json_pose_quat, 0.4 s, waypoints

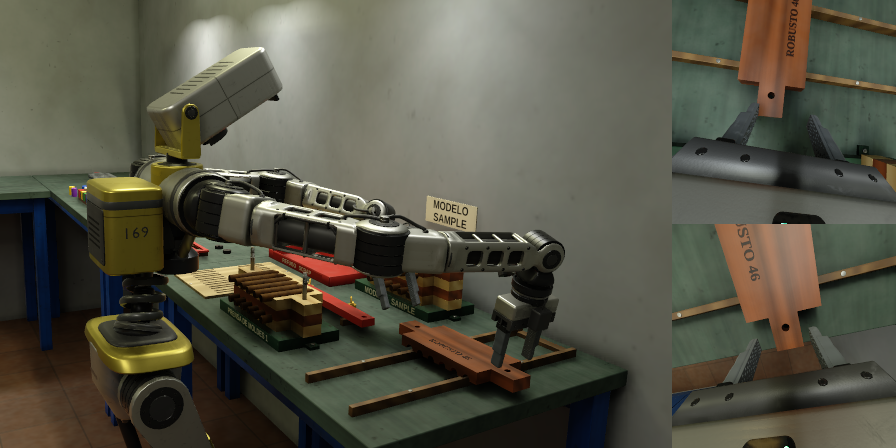R 490 -513 937, 0 20 -98, 100 0 0, 68. L 473 -196 950, -6 -53 -84, -100 9 1, 68. Base. Camera -403 -1316 1400, 52 83 -19, 85 -53 3
{"right": {"position": [0.490, -0.513, 0.937], "rotation": [0.071, -0.703, -0.704, -0.072], "gripper": 0.068}, "left": {"position": [0.473, -0.196, 0.950], "rotation": [0.211, 0.649, -0.708, 0.183], "gripper": 0.068}, "base": [0.000, 0.000, 0.000]}

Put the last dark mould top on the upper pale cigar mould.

{"right": {"position": [0.489, -0.513, 0.938]}, "left": {"position": [0.489, -0.212, 0.939], "rotation": [0.208, 0.676, -0.677, 0.206]}}
